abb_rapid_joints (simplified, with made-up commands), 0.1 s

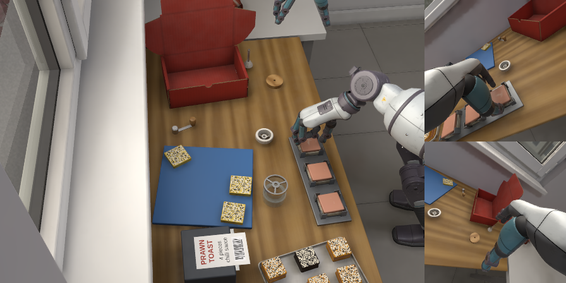R joints 152 19 -78 100 80 -100 79, 685 106 250, 0 0 -100, 100 0 0, 119, tips 21 -14 152, 30 130 154, 6 130 155. L joints 24 104 25 129 74 -72 65, 629 406 53, 3 0 -100, -96 -28 -3, 34, tips 22 -20 153, 22 -95 154, 9 -54 85. Torso joints 268. Base. Camera 767 1375 1182, 10 -63 -77, -99 -14 -1
T_ROB_R: MoveAbsJ [151.9,19.2,-77.5,100.1,80.3,-100.2,78.8], v10, fine, tool0;
T_ROB_R: g_MoveTo 119.0;
T_ROB_R: Set_thumb [21.3,-13.6,151.9];
T_ROB_R: Set_index [30.0,129.6,153.6];
T_ROB_R: Set_middle [5.7,130.2,154.5];
T_ROB_L: MoveAbsJ [24.0,103.9,24.8,128.9,73.6,-71.7,65.3], v10, fine, tool0;
T_ROB_L: g_MoveTo 34.2;
T_ROB_L: Set_thumb [22.0,-19.8,153.5];
T_ROB_L: Set_index [21.9,-94.8,154.5];
T_ROB_L: Set_middle [8.8,-54.0,85.4];
Set_torso [267.9];
Set_base [0.0,0.0,0.0];

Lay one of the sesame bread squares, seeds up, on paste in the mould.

T_ROB_L: MoveAbsJ [24.9,105.0,25.6,127.9,75.7,-72.5,64.7], v100, fine, tool0;
T_ROB_L: g_MoveTo 43.4;
T_ROB_L: Set_thumb [22.0,-13.9,153.5];
T_ROB_L: Set_index [21.9,-101.6,154.5];
T_ROB_L: Set_middle [8.8,-54.0,90.4];
